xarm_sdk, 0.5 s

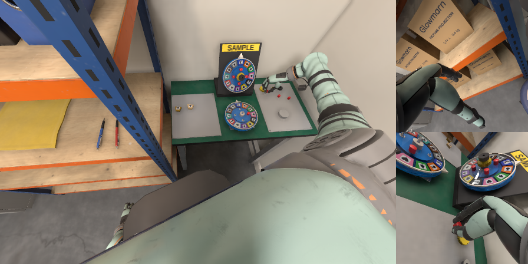R 413 -592 352, 0 0 -100, 73 68 0, 4, tips 12 30 104, 20 45 106, 6 48 105. L 177 243 81, -1 0 -100, -100 0 1, 81, tips 13 10 103, 18 -89 104, 3 -90 105. Base. Camera 101 -31 902, 39 -22 -89, -42 -91 4
right.set_servo_cartesian([413.5, -591.9, 352.0, -179.9, 0.3, 133.0])
right.set_gripper_position(44)
right.move_thumb(12.4, 29.9, 104.2)
right.move_index(20.1, 45.1, 105.9)
right.move_middle(5.7, 48.2, 105.2)
left.set_servo_cartesian([177.3, 243.0, 81.1, 179.7, 0.1, -90.0])
left.set_gripper_position(850)
left.move_thumb(12.7, 10.4, 103.3)
left.move_index(17.8, -89.0, 104.3)
left.move_middle(3.4, -89.5, 105.2)
base.move(0.0, 0.0, 0.0)

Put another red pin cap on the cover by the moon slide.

right.set_servo_cartesian([374.7, -501.3, 391.7, -179.8, 0.1, 159.5])
right.set_gripper_position(0)
right.move_thumb(13.6, 40.6, 100.6)
right.move_index(18.5, 38.9, 103.7)
right.move_middle(5.4, 43.2, 103.2)
left.set_servo_cartesian([177.1, 243.1, 81.1, 179.7, 0.0, -90.0])
left.move_thumb(12.8, 10.3, 103.3)
left.move_middle(3.4, -89.5, 105.3)
